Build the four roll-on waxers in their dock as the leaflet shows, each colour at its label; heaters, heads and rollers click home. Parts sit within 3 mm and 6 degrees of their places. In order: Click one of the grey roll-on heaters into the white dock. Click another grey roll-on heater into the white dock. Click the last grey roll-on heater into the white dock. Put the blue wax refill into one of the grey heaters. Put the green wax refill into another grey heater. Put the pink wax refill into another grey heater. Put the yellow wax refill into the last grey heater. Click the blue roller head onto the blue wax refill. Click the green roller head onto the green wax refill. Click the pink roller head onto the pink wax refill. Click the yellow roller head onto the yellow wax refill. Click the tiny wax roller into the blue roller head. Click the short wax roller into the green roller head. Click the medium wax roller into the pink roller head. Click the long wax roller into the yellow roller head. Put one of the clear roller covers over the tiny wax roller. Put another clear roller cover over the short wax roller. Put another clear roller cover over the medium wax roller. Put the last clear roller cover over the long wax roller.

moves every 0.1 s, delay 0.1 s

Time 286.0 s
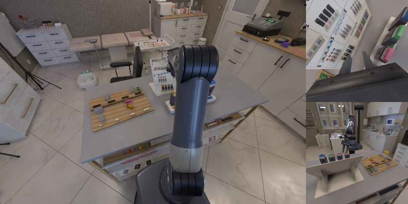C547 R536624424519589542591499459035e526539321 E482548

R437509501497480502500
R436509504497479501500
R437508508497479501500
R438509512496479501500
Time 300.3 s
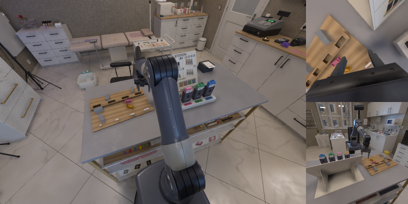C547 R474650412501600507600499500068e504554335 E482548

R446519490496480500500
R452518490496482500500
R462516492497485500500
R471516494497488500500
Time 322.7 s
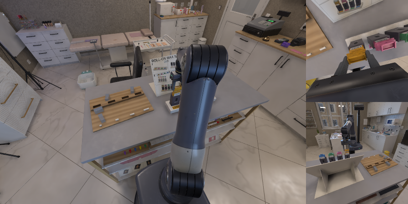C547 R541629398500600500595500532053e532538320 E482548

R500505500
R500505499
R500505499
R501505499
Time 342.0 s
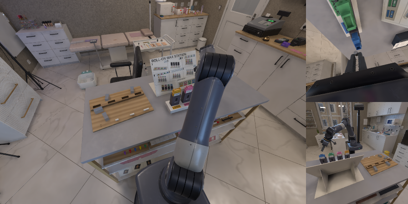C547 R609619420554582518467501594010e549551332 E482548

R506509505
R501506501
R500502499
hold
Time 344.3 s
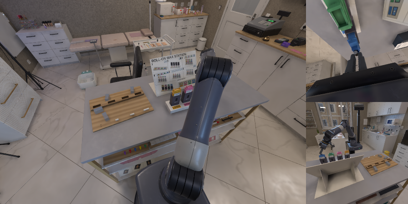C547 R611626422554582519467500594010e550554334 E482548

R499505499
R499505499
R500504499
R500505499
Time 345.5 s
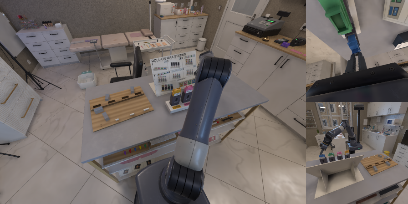C547 R611628422555581520468499595011e550554335 E482548

R500503499
R500501499499500501500
R500500499
hold
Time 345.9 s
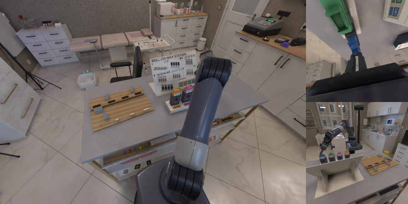C547 R610628422554582519468500595011e550554335 E482548

hold
R500500499500500500514
hold
hold
hold
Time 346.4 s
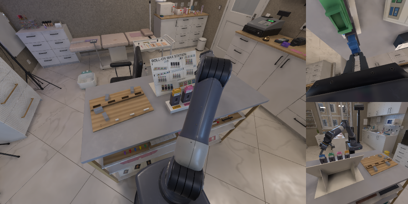C547 R611628422555582519468500595024e550554335 E482548

hold
hold
R500487499
R497477496500501500500
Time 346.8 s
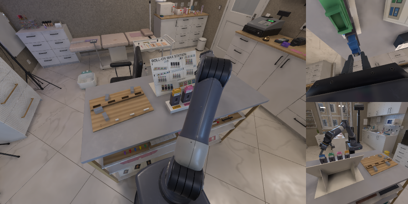C547 R611626422554582519468500595025e550554334 E482548

R486480480500507502500
R472491465499514503500
R460500456499520504500
R452508453499524505500
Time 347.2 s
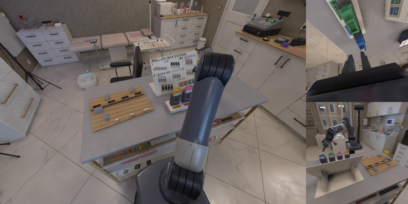C547 R600622409554584508486500599025e544546328 E482548

R449512455500526506500
R447513458500527506500
R443514461500527506500
R441514464500527506500
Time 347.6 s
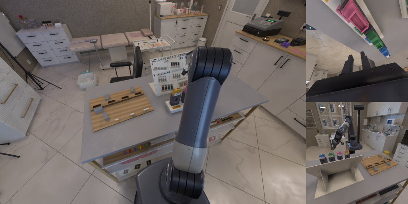C547 R577627392546588489524499597025e536540322 E482548

R440514467501527506500
R439513470502527505500
R437514472502527505500
R437514475503527506500
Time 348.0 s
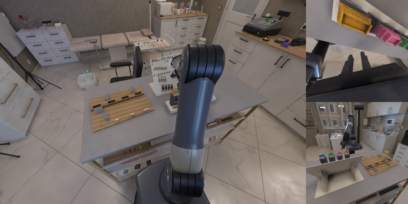C547 R551633379533591476560499580025e528538319 E482548

R436513478504527505500
R435513481504527505500
R433513484504528505500
R434513487504529504500
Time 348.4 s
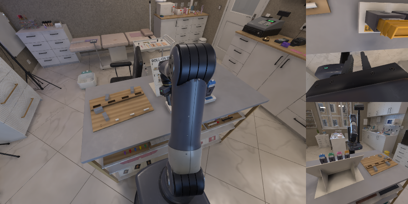C547 R523638371517595472587499550025e521536317 E482548

R434513489505529503500
R433513492506530503500
R434513494506531502500
R434514496506532502500
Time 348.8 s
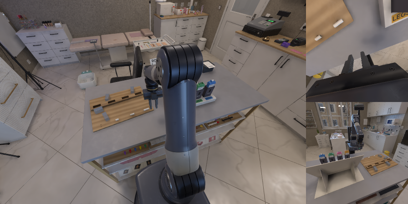C547 R495644368503597476600499508025e513537316 E482548

R436514498507532501500
R439513499507532500500
R442512499506532500500
R446512499506532499500
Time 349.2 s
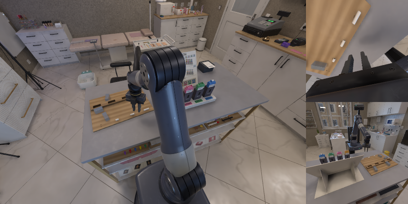C547 R469649367495599486592499461025e503540316 E482548

R449512499506533498500
R453512499506532497500
R459511498505529497500
R465511496504526497500
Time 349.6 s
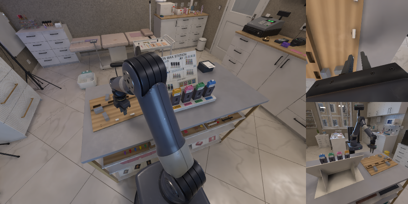C547 R446655367497600497561500421025e492544316 E482548

R472512495503523497500
R479512496502518498500
R488512497501511499500
R495512498
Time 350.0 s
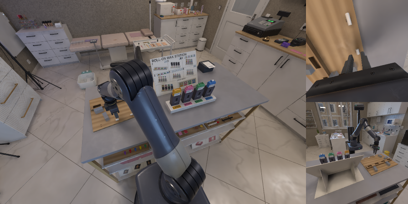C547 R438661366500600500542500409025e485549317 E482548

R499508499500501500500
hold
hold
hold
hold
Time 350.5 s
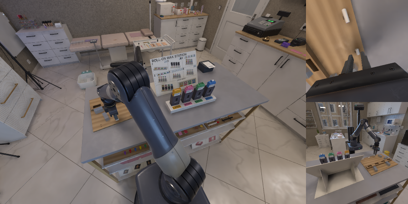C547 R438663366500600500542500409025e483550318 E482548

R502499500
R503499500
hold
R502499500
hold
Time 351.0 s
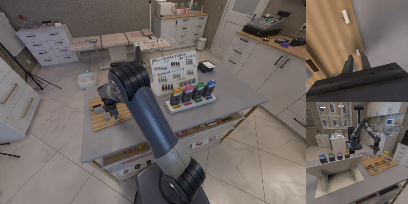C547 R439663366500600500542500409025e484550318 E482548

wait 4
R500508498
R500516497
R501517498
R501512499
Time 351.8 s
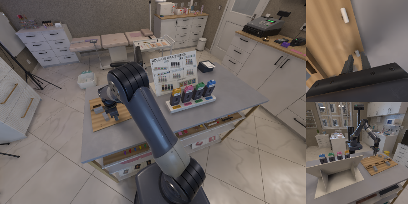C547 R438667365500600500542500409025e482552319 E482548

R501506499
R501502499
hold
hold
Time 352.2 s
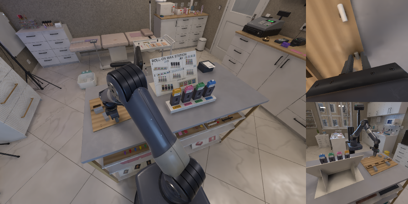C547 R438670365500600500542500409025e481553320 E482548

R501499500500500500475
hold
hold
hold
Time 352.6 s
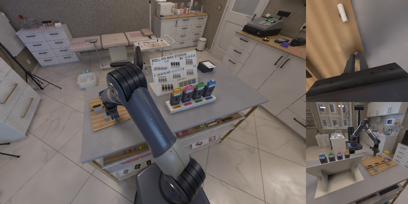C547 R438670365500600500542500409011e481553320 E482548

hold
hold
R507490500
R514481500
R529477501
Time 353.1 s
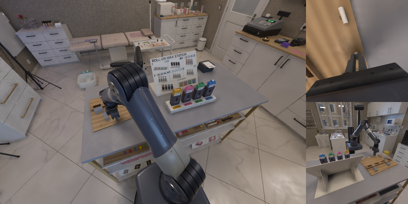C547 R442665365500600500542500409011e484550319 E482548

R543480501500501500500
R554480503
R558481503500501500500
R561481503500501500500
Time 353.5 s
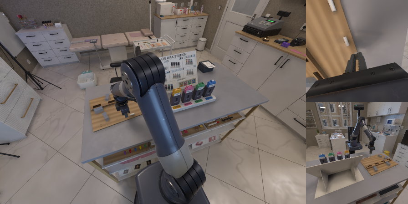C547 R465657367499600500540500408011e497541315 E482548

R563482503
R563482503500501499500
R562483503500502499500
R563483504
